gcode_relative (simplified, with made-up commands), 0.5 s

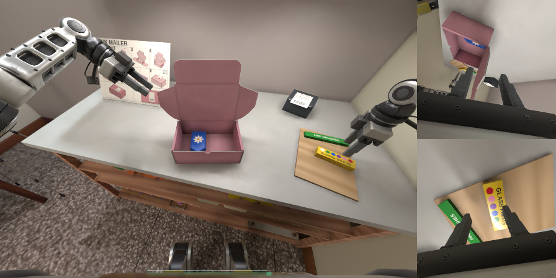R 419 -492 73, 0 0 -100, -82 58 0, 59. L 566 212 210, -6 -71 -71, 99 7 -15, 49. Base. Head 0 49. Camera 118 0 456, 66 0 -75, 0 -100 0

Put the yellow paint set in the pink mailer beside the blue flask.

T1 G91 G1 X-12.7 Y21.5 Z-33.1 A0.0 B0.0 C0.5 S59.2
